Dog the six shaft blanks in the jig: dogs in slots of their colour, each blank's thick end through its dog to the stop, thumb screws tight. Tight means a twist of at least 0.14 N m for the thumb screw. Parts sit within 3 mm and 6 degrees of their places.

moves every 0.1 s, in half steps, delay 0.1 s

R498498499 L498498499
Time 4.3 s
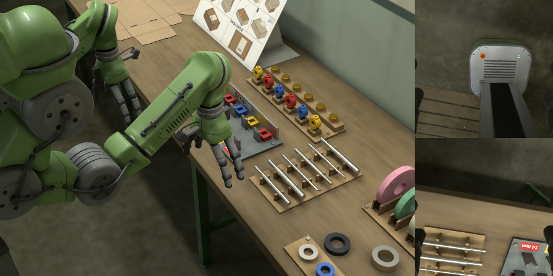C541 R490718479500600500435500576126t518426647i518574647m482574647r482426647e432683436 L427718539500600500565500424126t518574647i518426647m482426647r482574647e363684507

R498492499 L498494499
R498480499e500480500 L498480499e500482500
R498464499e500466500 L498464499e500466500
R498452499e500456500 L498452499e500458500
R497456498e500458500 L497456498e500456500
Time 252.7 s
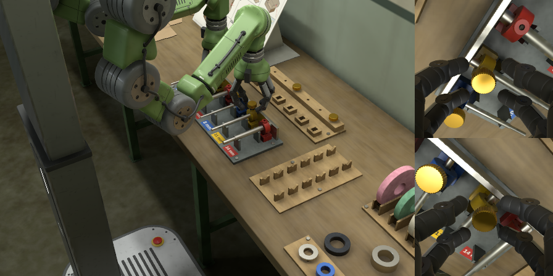C541 R518730551500600500595500468031t519477647i518524646m482523647r482477647e466694500 L495730593500600500452500412032t518524647i518477646m482477647r482524646e419673580

R498498499500460500500 L499500502500460500500
R498500499500436500500 L498498499500436500500e502522501
R500498500500418500500 L497498498500418500500
R498500499500410500500 L498498499500410500500
R498498499500410500500 L498500499502410501500
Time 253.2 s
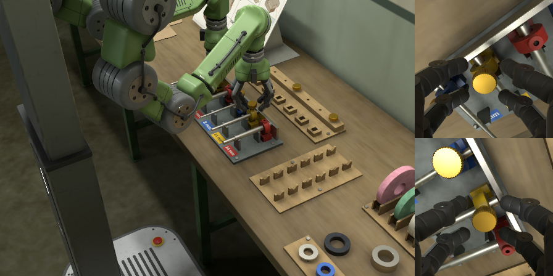C541 R518730551500600500598500518031t519477647i518524646m482524647r482477647e466692500 L495730593500600499501499400031t518523647i518477647m482477646r482524646e420677580

R503500492500422500500 L492500495502422501500
R511498486500440500500 L483498489500440500500
R513498482500466500500 L479500489500466500500
R511498483 L479500489
R506500490 L486498492
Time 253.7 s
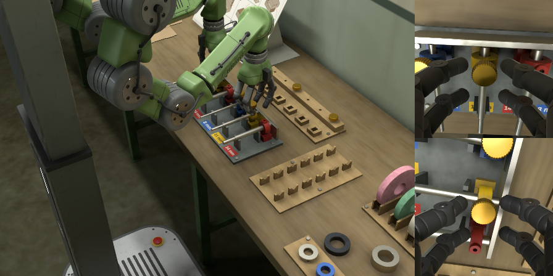C541 R520730548500600500575500566031t519477647i518524646m482524647r482477647e466690499 L492730592500600500552500415031t518523647i518477647m482477646r482524646e417680579

hold
hold
hold
R498498499t500505500i500495500m500495500r500505500 L500500500t500495500i500505500m500505500r500496500
R498496499t500510500i500490500m500489500r500510500 Lt500490500i500510500m500510500r500490500
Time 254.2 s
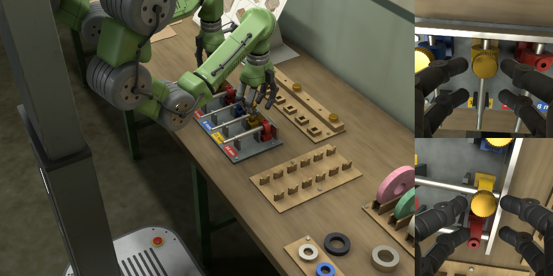C541 R521731548500600500575501566031t519477647i518524646m482524647r482477647e466690499 L491730591499600500552500414031t518523647i518477647m482477646r482524646e416680579

Rt500504499i500495499m500494499r500506499 L498500499t500496499i500505499m500505499r500495499
Rt500510496i500484494m500484494r500516494 Lt500489495i500516494m500516494r500484494
Rt500519490i500471485m500475486r500526486 Lt500480490i500529485m500526486r500474487
R498498499500504500500t500525488i500466482m500471483r500529483 L498500499500504500500t500475488i500535481m500530483r500470484
R497498498500522500500t500524488m500480488r500520488 L497498501501522498500m500520488r500480488
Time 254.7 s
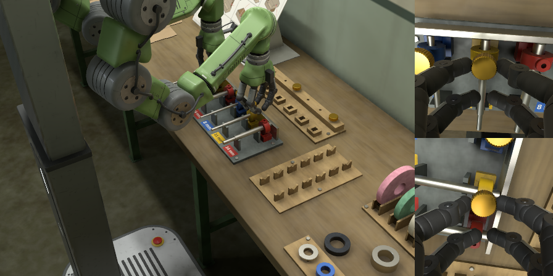C541 R521730548500600500576501565020t519482646i518518646m482506641r482495641e466690499 L491731591499600500551500414020t518518646i518482646m482495641r482506641e416680579

R493498496500540500500t500523490i500468485m500482491r500518491 L495498504501540498500t500474488i500535481m500520489r500480489
R492498495501550498500t500517494i500477491m500490497r500510497e493502496 L496498507500550500500e497498501
R490498496501552498500i500476490m500490496r500510496 L495498508500552500500
R490498496500552500500t500519492i500472488m500486493r500514493 L497498508500550500500
R492498497500546500500t501522490i500469485m500482490r500518490 L497498508500546500500
